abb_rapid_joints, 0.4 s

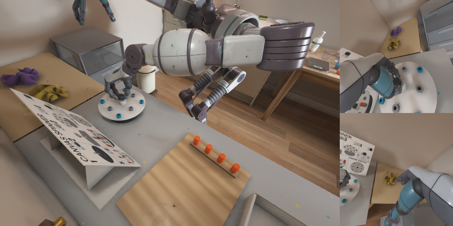R joints 147 42 -81 106 78 -91 63, 747 -106 1160, 0 0 -100, 100 0 0, 119, tips 21 -14 152, 30 130 154, 6 130 155. L joints -25 129 56 111 87 -40 26, 760 170 907, 0 1 -100, -82 57 0, 23, tips 22 -37 153, 33 -79 154, 9 -80 154. Torso joints 294. Camera 861 782 1405, -37 -58 -72, -87 48 6
T_ROB_R: MoveAbsJ [146.6,41.9,-81.4,106.1,78.1,-91.2,63.3], vmax, fine, tool0;
T_ROB_R: g_MoveTo 119.0;
T_ROB_R: Set_thumb [21.3,-13.6,151.9];
T_ROB_R: Set_index [29.9,129.6,153.6];
T_ROB_R: Set_middle [5.7,130.3,154.5];
T_ROB_L: MoveAbsJ [-25.1,128.6,55.7,110.7,87.0,-40.1,26.4], vmax, fine, tool0;
T_ROB_L: g_MoveTo 22.6;
T_ROB_L: Set_thumb [22.3,-36.9,153.1];
T_ROB_L: Set_index [33.4,-79.4,154.2];
T_ROB_L: Set_middle [8.9,-80.5,154.3];
Set_torso [294.0];

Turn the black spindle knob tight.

T_ROB_R: Set_index [30.0,129.5,153.6];
T_ROB_R: Set_middle [5.7,130.2,154.5];
T_ROB_L: MoveAbsJ [-33.2,127.7,64.9,102.0,115.0,-44.9,-23.3], vmax, fine, tool0;
T_ROB_L: g_MoveTo 7.9;
T_ROB_L: Set_thumb [20.4,-40.8,152.1];
T_ROB_L: Set_index [33.6,-77.2,154.3];
T_ROB_L: Set_middle [8.9,-77.8,153.1];
